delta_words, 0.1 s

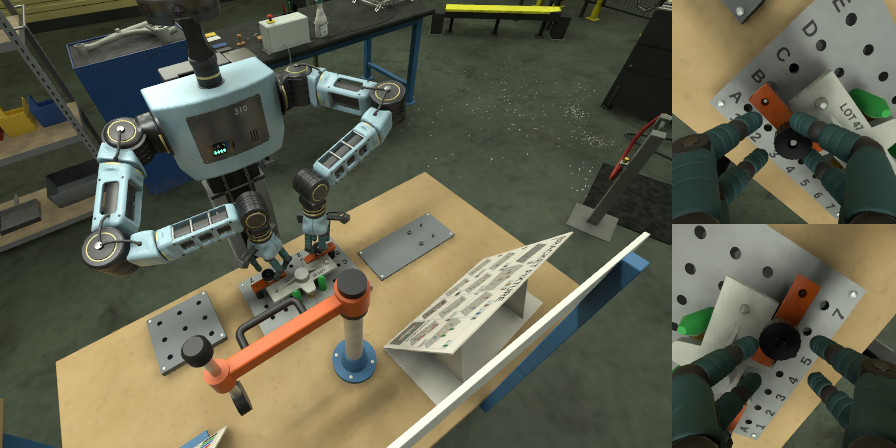R -216 757 532, 0 100 0, -89 0 46, 42, tips 19 -29 131, 19 29 131, -19 30 131, -19 -29 131. L -87 756 606, 0 100 -1, -13 -1 -99, 21, tips 21 12 126, 19 -26 131, -19 -22 131, -19 25 131. Base. Camera 862, -4 74 67, 100 5 0

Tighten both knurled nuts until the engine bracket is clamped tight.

R down 1 near 4 tipaway 0 open 1t500499500i500500500m500500500r500500500 L left 2 down 2 near 6 tipaway 0 open 37t498529505i500493500m500492500r500508499 B500500499
